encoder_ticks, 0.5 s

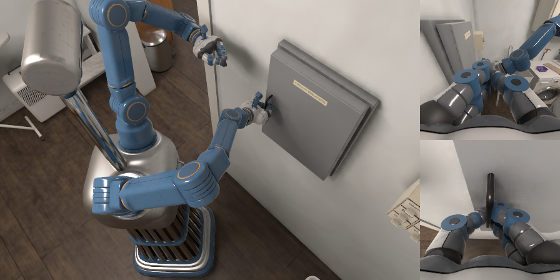R joints -2 56 44 105 43 -31 3, 534 205 1333, 62 61 -50, 71 -71 1, 0, tips 0 -15 114, 16 4 116, -16 9 119. L joints 42 -4 -6 125 72 83 -41, 371 291 1507, 66 -75 -7, -75 -66 5, 0, tips 0 6 115, 16 -5 118, -16 -5 118. Torso joints 468. Camera 427 -530 2369, -8 50 -86, 100 4 -7
2029,2688,2543,3245,2534,1692,2081,0,0,-15,114,16,4,116,-16,9,119,2526,2000,1980,3467,2862,2997,1579,0,0,6,115,16,-5,118,-16,-5,118,468

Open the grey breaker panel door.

2046,2681,2551,3261,2521,1700,2086,0,0,-1,105,15,-4,111,-15,-6,109,2506,1963,2009,3499,2879,2898,1639,0,0,6,114,15,-3,117,-15,-4,117,468
